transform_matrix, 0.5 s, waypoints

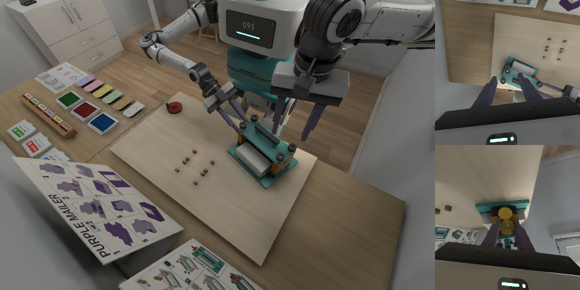R 373 133 100, 7 82 -57, -93 26 26, 38. L 468 318 293, 0 0 -100, 28 -96 0, 60. Base. Camera 818 382 681, -44 -39 -81, -60 80 -5
right matrix: -0.360 -0.930 0.073 0.373 -0.507 0.261 0.821 0.133 -0.783 0.259 -0.566 0.100; gripper: 0.038
left matrix: 0.959 0.284 0.003 0.468 0.284 -0.959 0.004 0.318 0.004 -0.003 -1.000 0.293; gripper: 0.060
base: 0.000 0.000 0.000

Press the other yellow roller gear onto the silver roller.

right matrix: -0.346 -0.935 0.076 0.373 -0.501 0.253 0.828 0.130 -0.793 0.249 -0.556 0.100; gripper: 0.028
left matrix: 0.958 0.287 -0.001 0.469 0.287 -0.958 0.000 0.321 -0.001 0.000 -1.000 0.290
base: 0.000 0.001 0.002
